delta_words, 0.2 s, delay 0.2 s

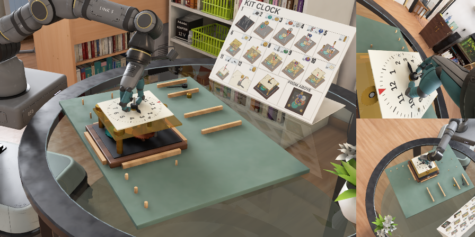R -99 544 1014, 4 100 0, -50 2 -87, 18, tips 14 18 90, 14 60 92, 5 37 60. Base. Camera 649, 1 49 87, 100 -3 0

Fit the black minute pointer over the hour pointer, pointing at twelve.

R up 35 open 1t500500500i500500500m500500502
